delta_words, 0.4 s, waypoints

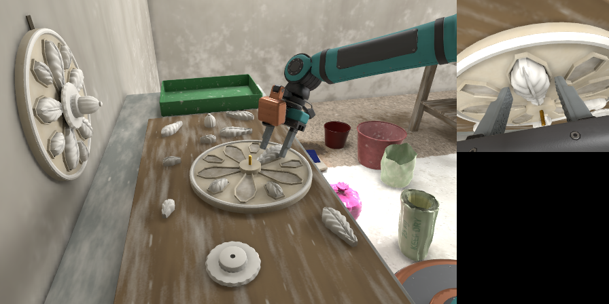R 109 440 766, -39 84 -39, 70 0 -71, 56. Camera 488, -2 50 86, 100 4 0

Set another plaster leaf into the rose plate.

R left 13 up 30 away 20 cw 5
